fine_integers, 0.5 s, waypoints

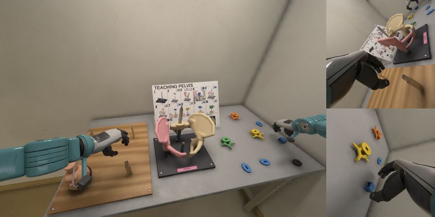R 512 -745 47, -5 -47 -88, 99 -12 1, 57, tips 15 11 124, 24 83 125, 7 83 125. L 500 100 150, 31 -10 -95, -66 69 -29, 32, tips 15 -23 125, 23 -70 126, 7 -70 125. Base. Head -10 35. Camera 190 -15 534, 81 -14 -57, -17 -98 0
51205,-74468,4676,20730,18330,-5120,5746,1460,1066,12421,2365,8336,12508,677,8289,12474,49971,9998,14990,-11060,26546,-3183,3175,1480,-2343,12457,2348,-7036,12579,653,-7000,12523,0,0,0,-1747,6096

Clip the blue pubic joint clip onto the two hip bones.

50964,-75206,3260,20716,18327,-5116,4235,1560,1766,12421,2364,7314,12509,677,7376,12474,49964,9986,14998,-11135,26540,-3172,3150,1493,-2323,12460,2351,-7041,12577,651,-7068,12547,2,-4,1,-1882,6213
